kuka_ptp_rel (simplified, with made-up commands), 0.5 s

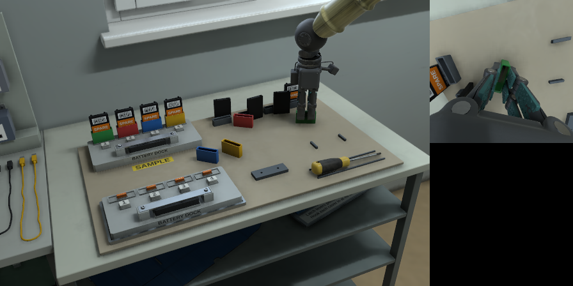R joints 136 29 9 95 142 46 151, 778 -402 48, 0 0 -100, -68 73 0, 15. Torso joints 500. Base. Camera 71 503 667, 66 -52 -54, -64 -76 -5

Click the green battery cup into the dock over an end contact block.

PTP_REL {A1 2.25, A2 -3.84, A3 3.54, A4 1.15, A5 1.26, A6 2.77, A7 0.98}
GRIP(0.0)
